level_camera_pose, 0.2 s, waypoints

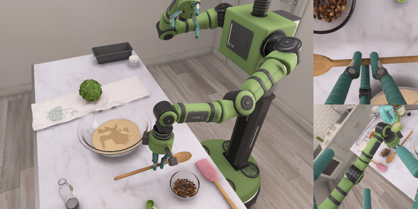R 113 340 828, -9 32 -94, -99 11 13, 102. L 5 731 528, -10 99 -12, -63 -15 -76, 17. Camera 794, 0 64 76, 100 0 0
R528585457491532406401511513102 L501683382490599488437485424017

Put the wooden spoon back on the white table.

L501693382490599488437485424001
